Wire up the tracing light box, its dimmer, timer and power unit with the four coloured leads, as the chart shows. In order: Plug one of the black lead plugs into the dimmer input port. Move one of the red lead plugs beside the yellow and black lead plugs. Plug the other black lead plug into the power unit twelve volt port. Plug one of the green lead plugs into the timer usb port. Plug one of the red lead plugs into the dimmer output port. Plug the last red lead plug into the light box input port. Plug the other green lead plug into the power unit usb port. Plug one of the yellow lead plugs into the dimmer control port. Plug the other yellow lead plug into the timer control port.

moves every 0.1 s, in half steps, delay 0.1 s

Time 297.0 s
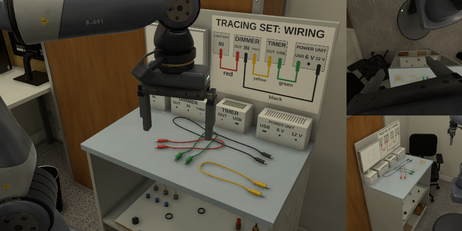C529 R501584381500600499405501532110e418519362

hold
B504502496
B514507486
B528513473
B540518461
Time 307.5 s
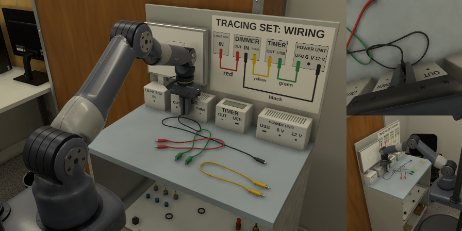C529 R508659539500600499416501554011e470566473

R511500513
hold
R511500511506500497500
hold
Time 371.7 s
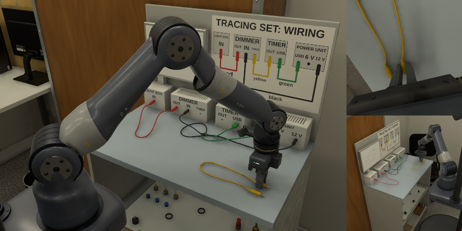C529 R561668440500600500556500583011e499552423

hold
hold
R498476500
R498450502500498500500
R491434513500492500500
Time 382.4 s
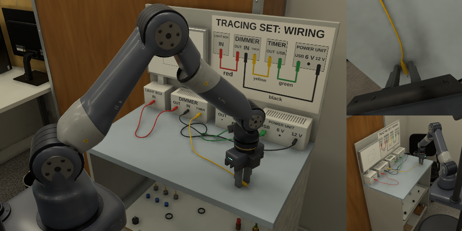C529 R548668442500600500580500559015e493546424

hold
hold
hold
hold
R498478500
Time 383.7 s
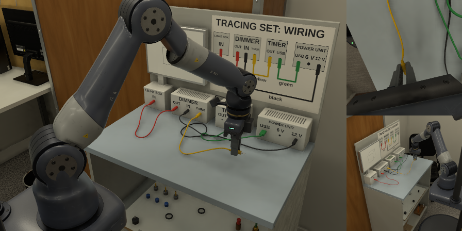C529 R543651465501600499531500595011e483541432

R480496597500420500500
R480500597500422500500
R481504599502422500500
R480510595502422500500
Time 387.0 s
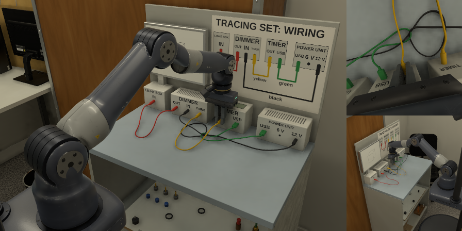C529 R540659519500600499416500554011e486568463

hold
R505498508
R502498504
R500498500
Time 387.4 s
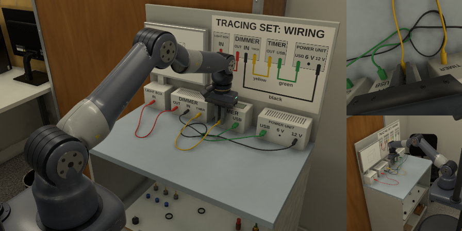C529 R540659519501600500416501554011e486567463

R498498496
hold
hold
R498498496500500500500
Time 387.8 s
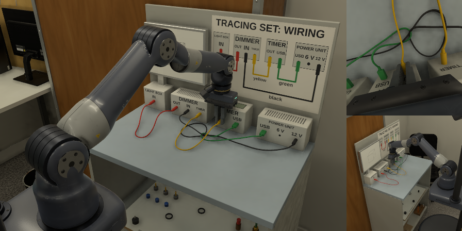C529 R540659519501600501416501554011e486566462

hold
R498498496500500500515
hold
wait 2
R498488496
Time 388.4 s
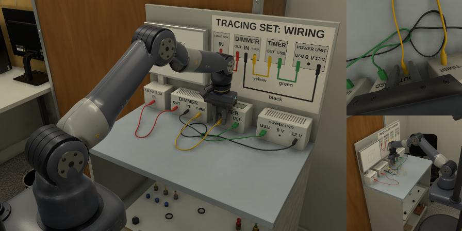C529 R539659519501600501416501554026e485565462

R495468490
R490448483
R483436472
R476432460500500500534
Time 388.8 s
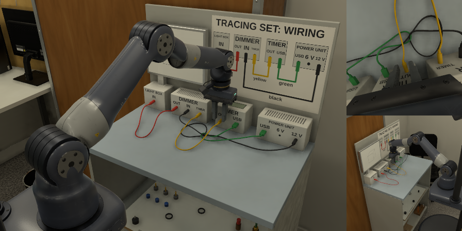C529 R538652517501600501416501554026e482558458

R469434453
R466438449
R466442445498500502500
R471454453
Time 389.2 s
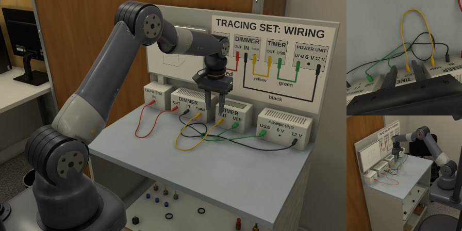C529 R531638507502600501416501554049e475544449

R476466464
R485480477498500500500
R495492490
hold
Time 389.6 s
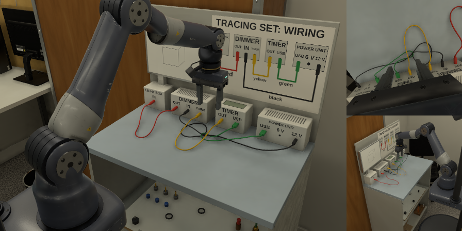C529 R527631500501600500416501554060e471539445

hold
R498498498
hold
hold
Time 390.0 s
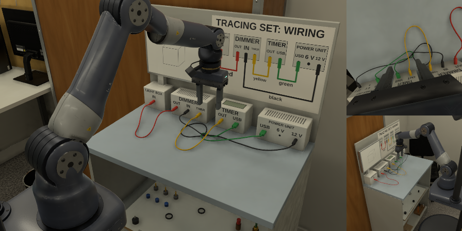C529 R527631500501600500416501554060e471539445

hold
hold
hold
hold
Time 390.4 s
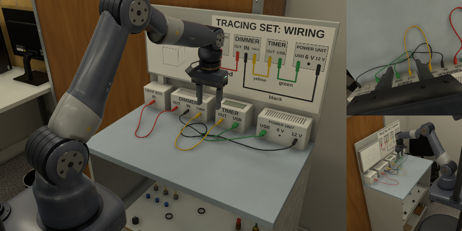C529 R527631500501600500416501554060e471539445

hold
hold
hold
hold
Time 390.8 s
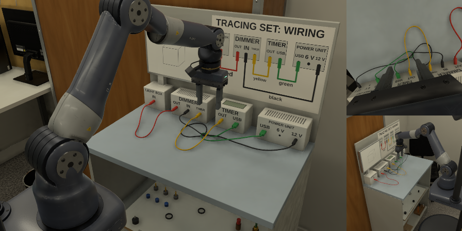C529 R527631500501600500416501554060e471539445

done
